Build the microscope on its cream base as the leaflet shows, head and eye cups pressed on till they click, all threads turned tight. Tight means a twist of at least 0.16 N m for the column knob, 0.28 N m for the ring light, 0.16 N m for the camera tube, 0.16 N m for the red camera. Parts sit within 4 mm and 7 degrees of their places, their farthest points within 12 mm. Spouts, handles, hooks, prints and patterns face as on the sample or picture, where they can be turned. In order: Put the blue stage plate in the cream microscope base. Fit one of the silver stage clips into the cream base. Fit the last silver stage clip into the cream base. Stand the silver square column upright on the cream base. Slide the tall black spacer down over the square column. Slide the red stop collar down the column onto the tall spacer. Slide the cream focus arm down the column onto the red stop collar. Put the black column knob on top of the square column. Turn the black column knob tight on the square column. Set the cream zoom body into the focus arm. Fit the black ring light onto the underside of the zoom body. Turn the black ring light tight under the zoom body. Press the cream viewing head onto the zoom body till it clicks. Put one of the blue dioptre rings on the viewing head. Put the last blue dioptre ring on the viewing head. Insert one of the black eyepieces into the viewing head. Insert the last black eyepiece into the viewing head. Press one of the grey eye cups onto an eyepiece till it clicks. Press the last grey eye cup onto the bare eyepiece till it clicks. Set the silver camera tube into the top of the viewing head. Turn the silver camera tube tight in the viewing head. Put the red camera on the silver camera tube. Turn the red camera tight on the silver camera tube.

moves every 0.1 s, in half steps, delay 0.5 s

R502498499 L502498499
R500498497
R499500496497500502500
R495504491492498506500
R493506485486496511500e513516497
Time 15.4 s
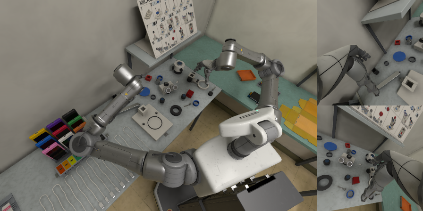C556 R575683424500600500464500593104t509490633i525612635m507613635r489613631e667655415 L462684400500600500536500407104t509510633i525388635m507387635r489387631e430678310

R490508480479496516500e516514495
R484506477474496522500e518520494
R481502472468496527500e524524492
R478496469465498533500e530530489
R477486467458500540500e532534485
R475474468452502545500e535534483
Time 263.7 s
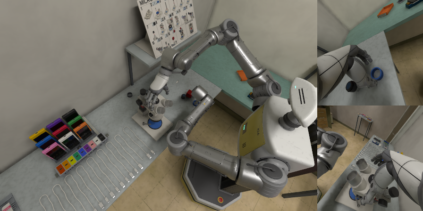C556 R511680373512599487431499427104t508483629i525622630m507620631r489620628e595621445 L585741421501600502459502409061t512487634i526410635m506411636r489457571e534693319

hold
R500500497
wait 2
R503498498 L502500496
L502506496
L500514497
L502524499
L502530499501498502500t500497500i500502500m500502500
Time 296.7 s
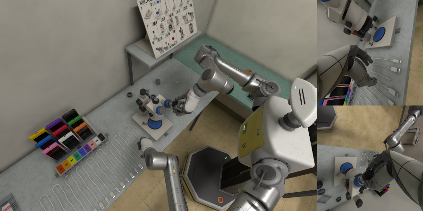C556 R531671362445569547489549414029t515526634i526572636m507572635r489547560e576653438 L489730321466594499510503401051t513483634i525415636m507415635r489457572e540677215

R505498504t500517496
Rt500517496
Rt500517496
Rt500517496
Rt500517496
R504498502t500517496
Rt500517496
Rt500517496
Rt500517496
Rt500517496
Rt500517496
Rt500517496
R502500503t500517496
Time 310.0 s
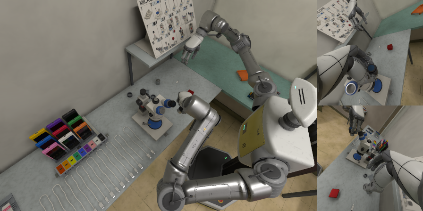C556 R555666441500600500424500435054t513516634i525586636m507585636r489543571e644660480 L541678362496600508504508400029t515473634i526427636m507428635r488454560e520677262

L463488498526512520500
L467494510522508518500
L474498515517506512500
L483502514511504507500
L491506507
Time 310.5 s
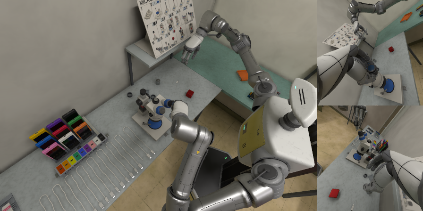C556 R555666441500600500424500435054t513516634i525586636m507585636r489543571e644660480 L529671347486595529478525406029t515473634i526427636m507428635r488454560e526685242

L497504502501500502500
hold
L503498498
hold
hold
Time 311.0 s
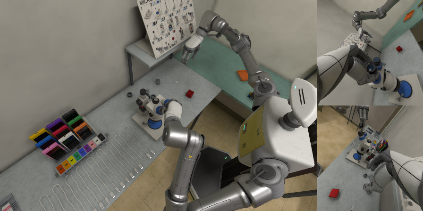C556 R555666441501600500424501435054t513516634i525586636m507585636r489543571e644660480 L520670350477585547466538414029t515473634i526427636m507428635r488454560e529694242

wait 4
L502500499503500500500
L500500500504502499500
L498504501504504499500
L497506502504504499500
L498506504
L498506504
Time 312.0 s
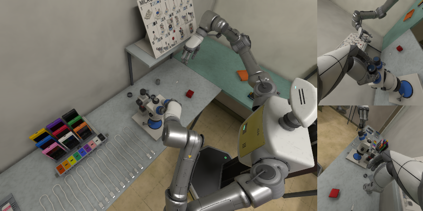C556 R555666441500600500424501435054t513516634i525586636m507585636r489543571e644660480 L520670351476585547466538414029t515473634i526427636m507428635r488454560e529695242

L497506502
L497504502
L497504502
hold
hold
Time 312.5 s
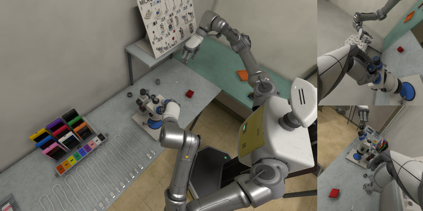C556 R555666441501600500424501435054t513516634i525586636m507585636r489543571e644660480 L519672352478584550464541416029t515473634i526427636m507428635r488454560e530698243

hold
hold
hold
hold
hold
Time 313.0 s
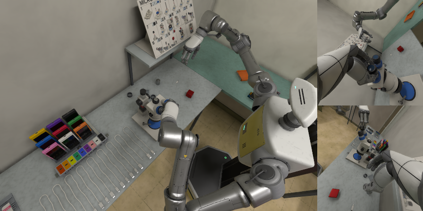C556 R555666441501600500424501435054t513516634i525586636m507585636r489543571e644660480 L518673353478584550464541416029t515473634i526427636m507428635r488454560e530699243

L503498500
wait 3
L500502500
L497504502
L496508505
L495508506
L495508506
L496506505
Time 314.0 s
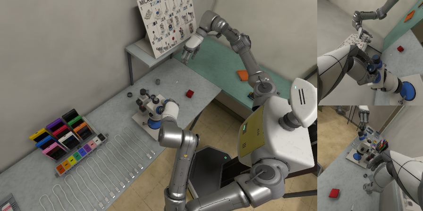C556 R555666441501600500424501435054t513516634i525586636m507585636r489543571e644660480 L518673353478584550464541416029t515473634i526427636m507428635r488454560e530698243

L497504502
L498502501
hold
hold
hold
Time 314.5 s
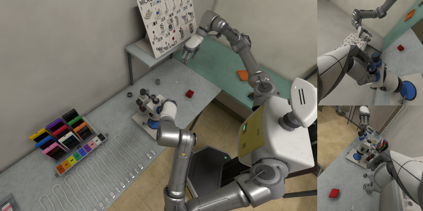C556 R555666441501600500424501435054t513516634i525586636m507585636r489543571e644660480 L516676355478584550464541416029t515473634i526427636m507428635r488454560e530700245

R488504494497504500500 Lt502491498i499505499m500503499
R470510488493508501500 L502498499t500501500i500501500m500501500
R446522479490512503500 Li500499500m500499500
R429536471488516504500 L503498498
R423548463488522507500 L505494494t500500499i500499500m500498500
R427558458489526511500 L511488489t500501500i500499500
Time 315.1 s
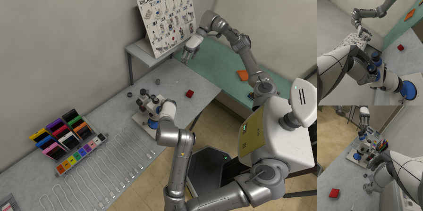C556 R555666441500600500424500436054t513516634i525586636m507585636r489543571e644660480 L516676355478584550464541416029t515473634i526427636m507428635r488454560e530700245

R436568456491528515500 L518478481t499504500i500494500m500495500r500500501
R442576459494528515500 L521470471t499507500i500491499m500492500r500502505
R445582462495528516500 L512472457500502500500t499505500i499493499r500501506
R447586465495528519500 L499478443t500502500r501501506
R445588472496526521500 L483486427m500498500r501501506e520500454
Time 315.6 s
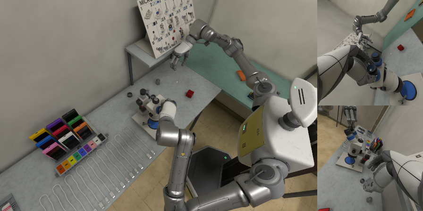C556 R537675434497599490415492448054t513516634i525586636m507585636r489543571e634666479 L516676355478584550464541416034t514476634i526425636m507426635r488454560e530700245

R442586481496522521500 L472494415e526504449
R437580494494518522500 L467498409r500501503e531504445
R430574504493514521500 L469500408e532502447
R421566516492508516500 L470500407r500500501e532502450
R414558524490504513500 L470500407e531502455
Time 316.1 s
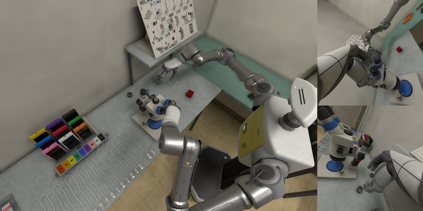C556 R520697424480597487407477472054t513516634i525586636m507585636r489543571e628683476 L518670344478583551464541416047t513481634i525417635m507418635r489455567e531696238

R409548530490500510500 L472500412e527502463
R406540533492498506500 L477500422
R403536535494498499500 L483500442
R403534535498498494500 L489500463
R408536531505500486500 L495498481
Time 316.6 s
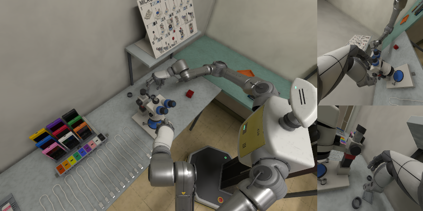C556 R500717425464592484409462486054t513516634i525586636m507585636r489543571e622705467 L510669319478583551464542417048t513481634i525417635m507417635r489457571e540698222

R416536525510502480500
R431534513515504473500
R450532504521506471500
R465530497523508472500
R479526493523510474500
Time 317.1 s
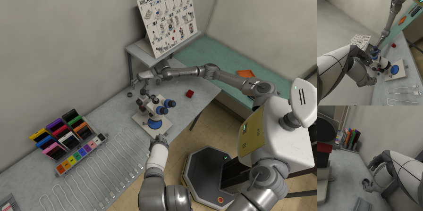C556 R474728433466591478409462486054t513516634i525586636m507585636r489543571e604704458 L504670303479583551464542417048t513481634i525417635m507417635r489456571e546698215

R491520495518508481500
R498512497510504487500 L504498502
R502504499505502494500
hold
hold
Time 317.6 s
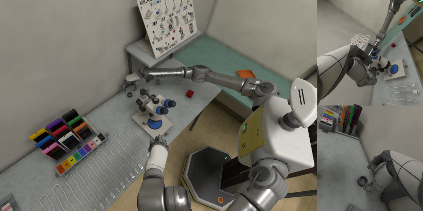C556 R459738435489599492402488486054t513516634i525586636m507585636r489543571e579691439 L504670303479584551464541416048t513481634i525417635m507417635r489456571e546698214

hold
hold
hold
R510498503 L502498503
R511498504
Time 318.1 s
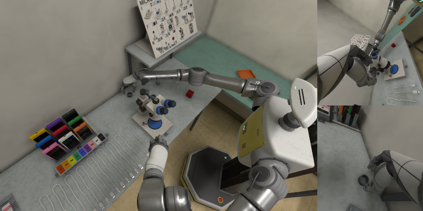C556 R458741435498600499401498488054t513516634i525586636m507585636r489543571e572687428 L504670303479584551464541416048t513481634i525417635m507417635r489456571e546698214

hold
L504498502
hold
hold
R506500498
R507508499
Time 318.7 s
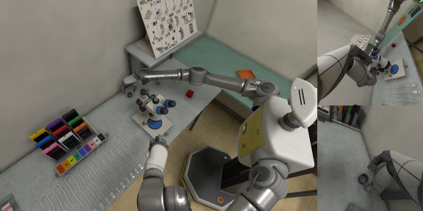C556 R459741435498600499401498489054t513516634i525586636m507585636r489543571e572688430 L504670303479584551464541416048t513481634i525417635m507417635r489456571e546698214

R507518499501500502500
R504526499t500501500i500499500m499499500
R504528499t501504500i500496500m499495500
R506526498500502500500t501507500i500492500m500492500
R507520499t502510500i500490499m500490499
R506510501t502511500i500489499m500489499
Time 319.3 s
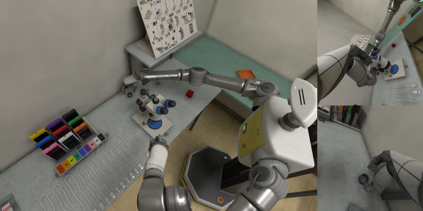C556 R459742435498600499401498489054t513516634i525586636m507585636r489543571e573688429 L504670303479584551464541416048t513481634i525417635m507417635r489456571e546698214

R506502501t502510500i500495500m500495500
Rt500499500i500501500m500500501
Rt500507498i500498499m500497498r500500499
Rt501514496i499493498m500493497r500500497
Rt502520495i499491498m500490496
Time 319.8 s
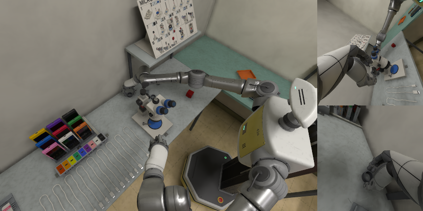C556 R459749435498600500401498489040t514522634i525578636m507578636r489543571e572691427 L504670303479584551464541416048t513481634i525417635m507417635r489456571e546698214

Rt501518495r500500497
Rt501519495i499490498m499489497r500500497
R507492499t501518495r500500497
R507486499t501518496r500500497
R509476498501498502500t501519496r500501497
R515462493502498503500t501519495r500501497
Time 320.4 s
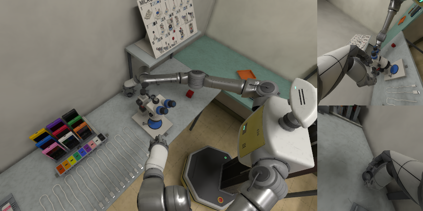C556 R459750435497600500401497489031t515527634i526574635m507574635r489543568e572691426 L504670303479584551464541416048t513481634i525417635m507417635r489456571e546698214

R530458487509496508500t501519495m500491497
R548464477515492513500t501519495r500501498
R561468468519490518500t501519495
R569464462523488520500t501519495r500501499e564524566
R566452458524488522500t501519495r500502499e556512555
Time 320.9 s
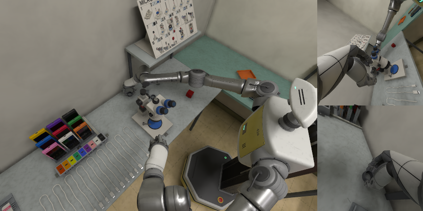C556 R459748435497600500401497489031t515526634i526573635m506573635r489544564e573691429 L504670303479584551464541416048t513481634i525417635m507417635r489456571e546698214

R559438459523488520500t501519495
R547420463521488517500t501519495
R536408465519488515500t501519495
R524400466517490512500t501519495
R520398467513492507500t501519495
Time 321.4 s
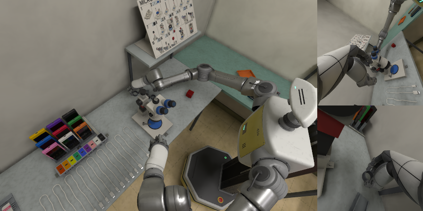C556 R472736428481597518403485479031t515526634i526573635m506573635r489545561e589697448 L504670303479584551464541417048t513481634i525417635m507417635r489456571e546698214

R514396466511492504500t501519495
R513396462510492503500t501519495
R517400456508492501500t501519495e473432491
R519404452509492498500t501519495
R521406448508490497500t501519495
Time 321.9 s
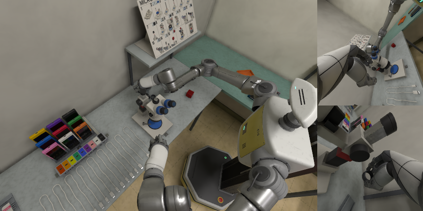C556 R482713418465588532409476466031t515526634i526573635m506573635r489547560e596693456 L504670303479584551464541416048t513481634i525417635m507417635r489456571e546698214

R526410442506490498500t501519495
R531418435508490497500t501519495i498491498
R536424432506488495500t501519495
R542432427508488494500t501519495
R547442423508486494500t501519495
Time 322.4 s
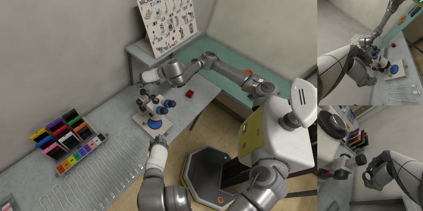C556 R485689408461584537412477458031t515526634i526573635m506573635r489547560e591677456 L504670303479584551464541416048t513481634i525417635m507417635r489456571e546698214

R550452418511484494500t501519495
R556462416511482494500t501519495
R560474415514480495500t501519495
R563486415516480495500t500519495e479464463
R566500418518478496500t500519495e480468462
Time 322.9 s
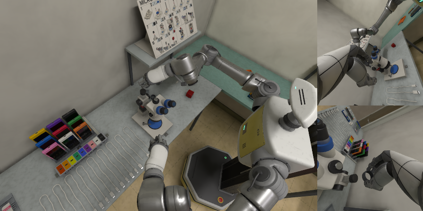C556 R493667390460583539416484448031t515526634i525573635m506573635r489547560e584661449 L504670303479584551464541416048t513481634i525417635m507417635r489456571e546698214

R567512423519476495500t500519495
R561524432523474497500t500519495
R555534444524474499500t500519495
R542538462523476500500t500519495
R526538482518482501500t500519495
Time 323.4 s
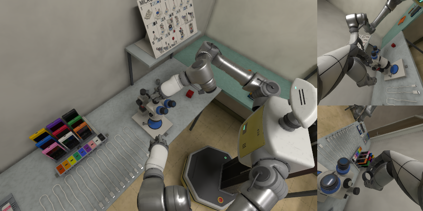C556 R507659367457580542426495433031t515526634i525573635m506573635r489547560e578650440 L504670303479584551464541416048t513481634i525417635m507417635r489456571e546698215

R514530495513488500500t500519495
R504520502t500519495
R501510504t500519495
R501502504500500500500t500519495
R501498502t500519495
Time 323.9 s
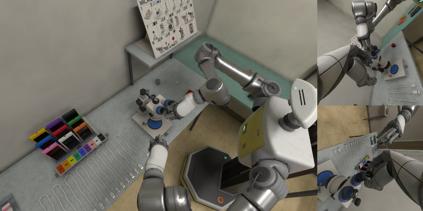C556 R522666350446570548445514418031t515526634i525573635m506573635r489547560e573646432 L504670303479584551464541416048t513481634i525417635m507417635r489456571e546698215

R503498500t500519495
Rt500519495
Rt500519495
Rt499519495
R500498503t499519495
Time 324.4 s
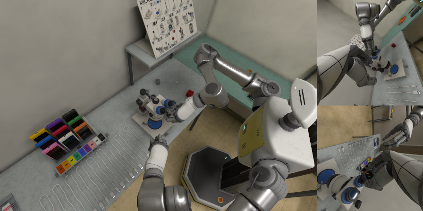C556 R522671350445568549448517417031t515526634i525573635m506573635r489547560e573648432 L504670303479584551464541416048t513481634i525417635m507417635r489456571e546698215

Rt499519495
Rt499519495
R504498502t499519495
Rt499519495
Rt499519495
Rt499519495
Rt499519495
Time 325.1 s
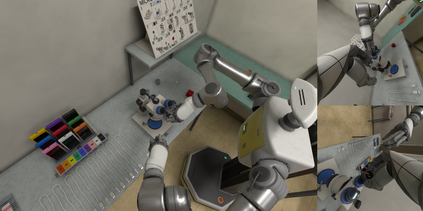C556 R522671350445568549448517417031t515526634i525573635m506573635r489547560e573648432 L504670303479584551464541416048t513481634i525417635m507417635r489456571e546698215

Rt499519495
Rt499519495
Rt499519495
Rt499519495
Rt499519495
R501500504t498519495
R499504506499498498500t498519495m501491497
R496506508496498498500t498519495
R496506508t498519495
R497506510t498519495
R498506507t498519495
R499506506t498519495
R499504506t498519495
R499502506t498519495
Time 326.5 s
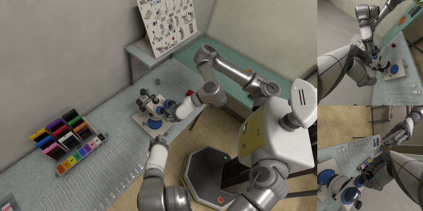C556 R521672351445569547449516416031t515526634i525573635m507573635r489547560e573650433 L504670303479584551464541416048t513481634i525417635m507417635r489456571e546698215

Rt498519495
Rt498519495
Rt498519495
Rt498519495
Rt498519495
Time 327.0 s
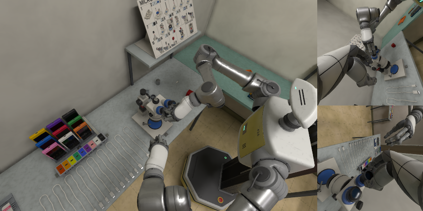C556 R520673352445569547449516416031t515526634i525573635m507573635r489547560e574651434 L504670303479584551464541416048t513481634i525417635m507417635r489456571e546698215

Rt498519495
Rt498519495
Rt499525492i499488496m499487495
R499504506t502540484i498480493m499480491r500499501
R498504507t504546479i497477492m499477489
R496506508t504547478i496476492m499476489
R495510509t504547478r500500499
R491514512t504546478
R489518516t503545480i496477492
R488520517t505543481i497478493m497478491
R486522518t505541483i497479494m497479492
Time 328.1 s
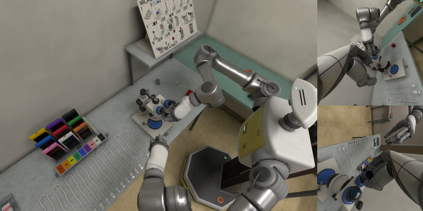C556 R519673352445569547449516416029t515527634i527573635m508573635r489546561e574652434 L504670303479584551464541416048t513481634i525417635m507417635r489456571e546698215

R485522519t505539484i497480494m498480492
Rt504538485i496481494
R488522520t504537486m499481493
Rt504536486i497482494
R489520519t504535487
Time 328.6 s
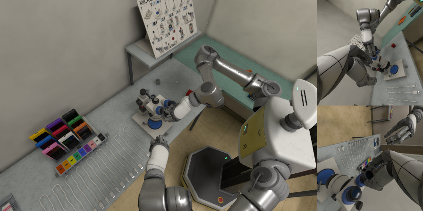C556 R519674352444568547449516416029t515528634i526573635m508573635r489546560e574653435 L505669303479583551464541417048t513481634i525417635m507417635r489456571e546698215

R492516516t504536487
R496510511t504539484i497480494m500480492
R501504507t503529490i497485496m500485495
R505500504t501509498i499496499m500495499
R507496499t500499500i500501500m499500500
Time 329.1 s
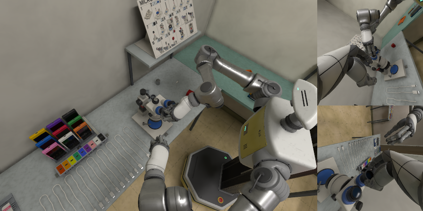C556 R519674353444568546449516415029t515528634i526573635m506573635r489546560e574653435 L505669303479583551464541417048t513481634i525417635m507417635r489456571e546698215

R509494498m500501500
R510492497
Rt500501500i500501500
hold
Rt500501499m500500499
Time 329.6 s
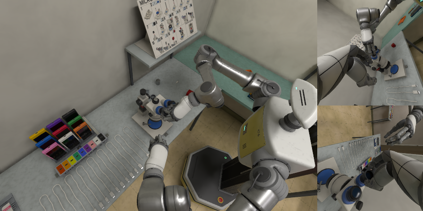C556 R519674353445569547449516416030t515527634i526573635m506573635r489546560e574652435 L504670303479584551464541416048t513481634i525417635m507417635r489456571e545698215

hold
Rt500501500i499500500m501500500r500497511
Rt500507499i499496499m501496499
Rt501518496i498491498m501491497r500499506
R504498502499500498500t503528492i498486497m500486495r500501498
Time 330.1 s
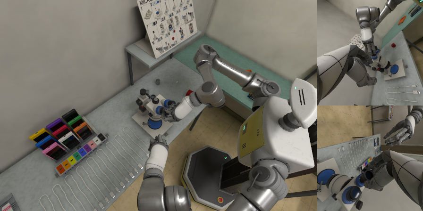C556 R520673352445569547449516416034t514525634i527576635m506575636r489546560e574651434 L504670303479584551464541416048t513481634i525417635m507417635r489456571e546698215

R502500503t502527492i498487497r500500497
R499502506497498500500t502523493i498488497m500488496r500500497
R498504507497498500500t501518495i499491497m500491497r500500497
Rt500513497i499494498m500494498
R501502504499500498500t500508498i499496499m500496499
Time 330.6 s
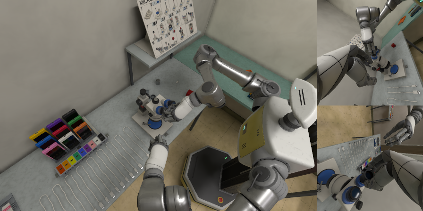C556 R520673352445569547449516416032t515527633i526575635m507575635r489543570e574651434 L504670303479584551464541416048t513481634i525417635m507417635r489456571e546698215

R501500502t500502500i500499500m500499500r500500501
R503500500t500501500i500500501m500499500r500500502
Rt500500499m500501500
Rt500500499i500501500
Rm500501500
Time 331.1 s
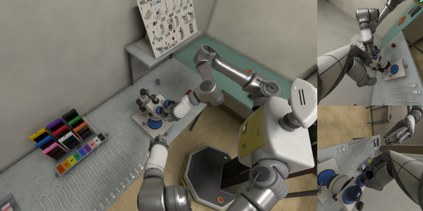C556 R519674353445570545449515415031t515528634i526574635m507574635r489544564e574652435 L504670303479584551464541416048t513481634i525417635m507417635r489456571e546698215

R504496502t500497500i500504499m500503499
R508490497t499493501i499507500m500508500r500500502
R511484491497500500500t499496501i499503500m500504500
R503472488496504498500t499496501i500504501m500504501r500500503
R491464495495508494500t499496500i500504500m500504500r500500503
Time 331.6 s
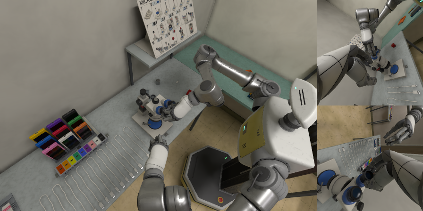C556 R519674353446571545450515415035t515525633i526576636m507576635r489544566e574652435 L504670303479584551464541416048t513481634i525417635m507417635r489456571e546698215

R473468521494510492500
R461480551493512491500m500502500r500500502
R461496581491512492500
R468510599492510493500
R476520605494508495500
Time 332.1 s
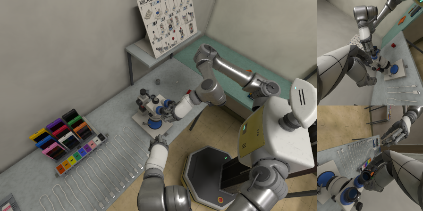C556 R520671351447572545449514415046t514520634i525581635m507582635r489544568e574650433 L504670303479584551464541416048t513481634i525417635m507417635r489456571e546698215

R482526603494508495500
R485532601494508495500
R489538600495508494500
R495548598495506494500e551530552
R499554592494506495500
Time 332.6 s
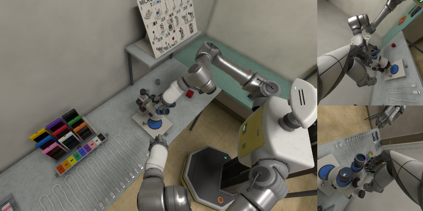C556 R510668369458580544441514420053t513517634i526585635m507585635r489544571e578651441 L504670304479584551464541416048t513481634i525417635m507417635r489456571e546698215

R504562586494506495500
R509570577492504493500
R515582562491504492500
R519590544491504492500
R524596522490504490500
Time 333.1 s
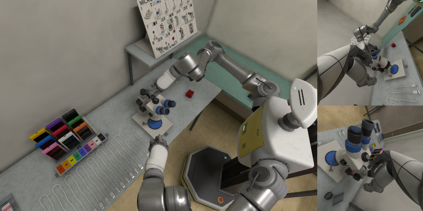C556 R507680395466584542437512423053t513516634i526585635m507585635r489544571e591659456 L504670303479584551464541416048t513481634i525417635m507417635r489456571e546698215

R525600503487504490500
R523600490483506488500
R516598488480508488500
R504592499476512486500
R494584518473514485500
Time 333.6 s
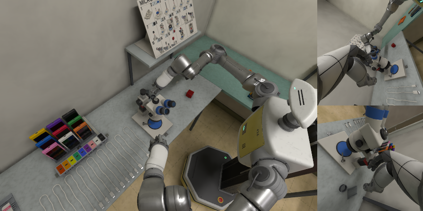C556 R510702412474590536435511425053t513516634i526585635m507585635r489544571e604672466 L504670303479584551464541416048t513481634i525417635m507417635r489456571e546698215

R478568547473516488500
R469552570474516490500
R466534583478516492500
R467522581484514495500
R475512565489510499500
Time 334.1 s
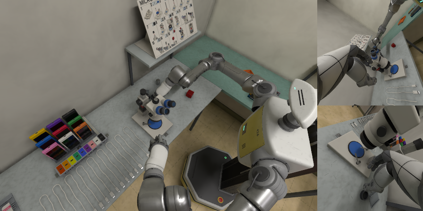C556 R514729410488597520430506429053t513516634i526585635m507585635r489544571e609687467 L504670303479584551464541416048t513481634i525417635m507417635r489456571e546698215

R485504542493506501500
R493500521497504500500
hold
hold
hold
